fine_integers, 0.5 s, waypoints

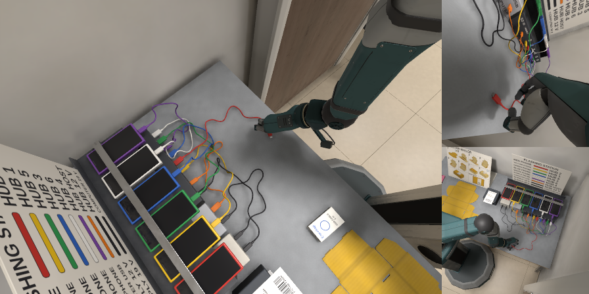R 473 219 39, 41 -23 -89, 49 87 0, 12, tips 17 27 106, 17 65 108, 7 43 74. Base. Camera 320 502 719, 27 -16 -95, -64 -77 -5
47286,21890,3947,6712,25824,-1649,1163,1727,2749,10647,1745,6523,10767,655,4301,7450,0,0,0

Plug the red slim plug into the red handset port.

47169,22045,3825,6579,25795,-1633,1080,1748,2828,10618,1796,6504,10761,658,4313,7436,-3,0,2
